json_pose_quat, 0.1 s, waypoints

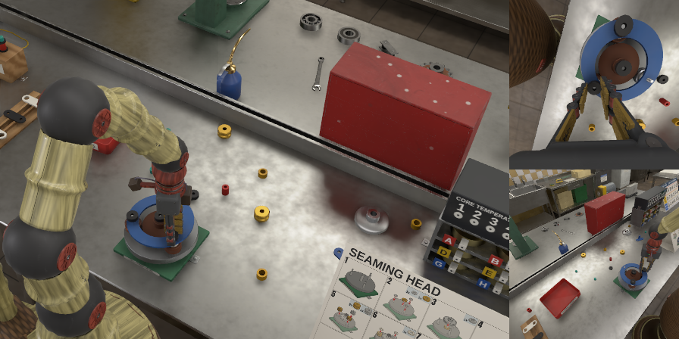R 378 107 121, -1 0 -100, 78 63 0, 27. Base. Camera -287 -689 1467, 52 44 -73, 68 -73 5
{"arm": {"position": [0.378, 0.107, 0.121], "rotation": [0.003, -0.429, -0.903, 0.000], "gripper": 0.027}, "base": [0.000, 0.000, 0.000]}

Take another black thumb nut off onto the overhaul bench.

{"arm": {"position": [0.377, 0.107, 0.122], "rotation": [0.003, -0.181, -0.983, -0.003], "gripper": 0.019}, "base": [0.001, 0.000, 0.000]}
